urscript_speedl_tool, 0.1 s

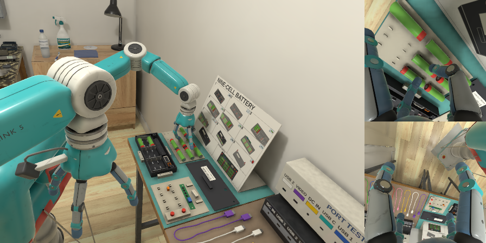R -120 370 314, 0 100 0, 6 0 100, 126, tips 0 -73 123, 72 0 123, 0 72 123, -72 0 123. L 77 650 913, 0 100 0, 92 0 40, 23, tips 0 18 123, 96 0 109, 0 -18 123, -90 0 114. Base. Camera 699, 6 53 85, 99 -11 0

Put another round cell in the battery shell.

speedl(in_tool([0.000, 0.000, 0.000, 0.00, 0.00, 0.00]), a=5) # right
rq_move(0) # right
set_thumb([0.000, 0.000, 0.000]) # right
set_index([0.000, 0.000, 0.000]) # right
set_middle([0.000, 0.000, 0.000]) # right
set_ring([0.000, 0.000, 0.000]) # right
speedl(in_tool([0.000, 0.000, 0.075, 0.00, 0.00, 0.00]), a=5) # left
rq_move(208) # left
set_thumb([0.000, 0.000, 0.000]) # left
set_index([0.000, 0.000, 0.000]) # left
set_middle([0.000, 0.000, 0.000]) # left
set_ring([0.000, 0.000, 0.000]) # left
set_base([0.000, 0.000, 0.00])
